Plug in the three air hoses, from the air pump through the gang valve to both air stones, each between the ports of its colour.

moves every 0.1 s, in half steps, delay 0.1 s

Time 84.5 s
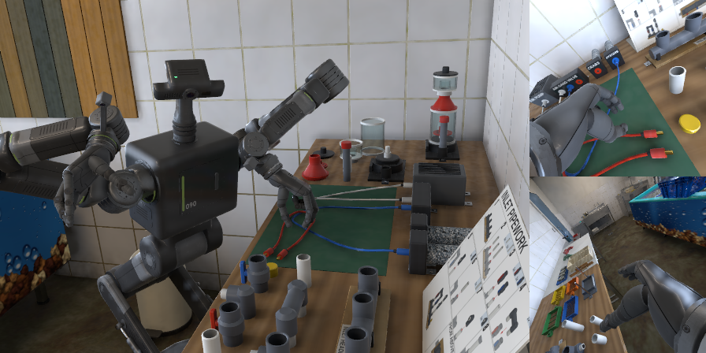C521 R416596473554549431419507442096t515488623i521606624m504606625r487607622l472604602e336588519 L508652554502598482403506524026t515474624i524433625m507432625r490460566l478461560e536574616

L474506511508528494500
L480504507506522496500
L488506504
L496508502
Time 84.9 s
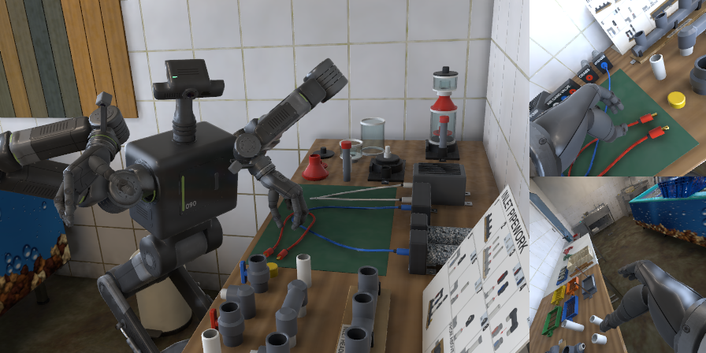C521 R416596473554549431419507442096t515488623i521606624m504606625r487607622l472604602e336588519 L502653556504599487410509544026t515474624i524433625m507432625r490460566l478461560e535574615

L502506500500500500500
hold
L502500502
hold
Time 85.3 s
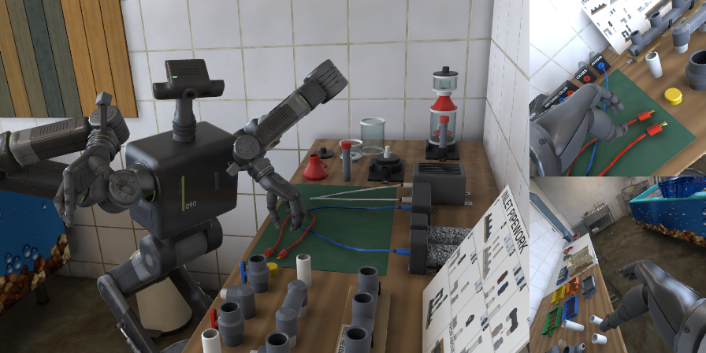C521 R416596473554549431419507442096t515488623i521606624m504606625r487607622l472604602e336588519 L502654556504599488411509545026t515474624i524433625m507432625r490460566l478461560e535574614

hold
hold
hold
L502500500
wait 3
L498512488502500502500
L495528474506500504500
L493540466508500504500
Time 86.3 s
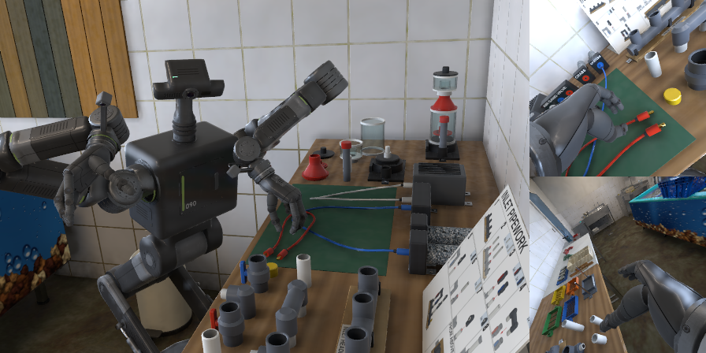C521 R416596473554549431419507442096t515488623i521606624m504606625r487607622l472604602e336588519 L502656554503599489411508545026t515474624i524433625m507432625r490460566l478461560e535575613

L493542464508500504500
L497538474506500504500e493518462
L498532488
L500524498
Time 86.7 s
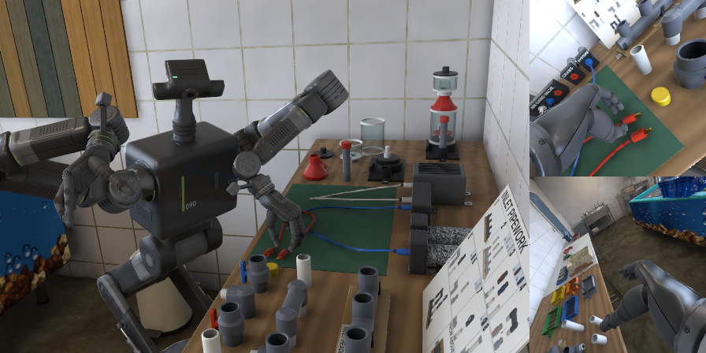C521 R416596472554549431419507442096t515488623i521606624m504606625r487607622l472604602e336588519 L500664548500600494411503546026t515474624i524433625m507432625r490460566l478461560e534580603

L500520500t500497500i500503500m500502500
L500514502t500495500i500505500m500504500
Li500505500m500504500
L502500502t500495500i500506500m500504500
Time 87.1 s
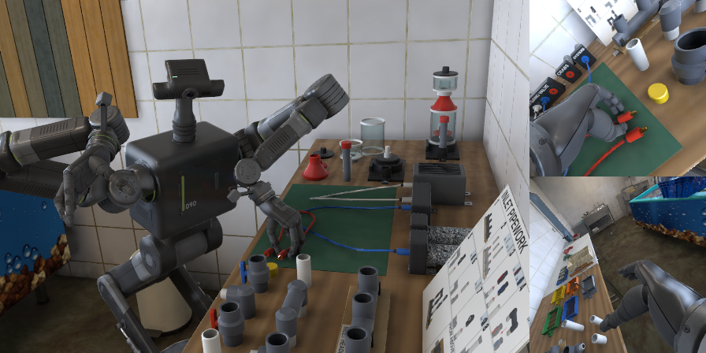C521 R416596473554549431419507442096t515488623i521606624m504606625r487607622l472604602e336588519 L500668548500600494411503546021t515471624i524436626m507435625r490460566l478461560e534582601

Lt500495500i500506500m500504500
Lt500495500i500506500m500504501
Lt500496500i500506500m500504501
Lt500499499i500501499m500505500
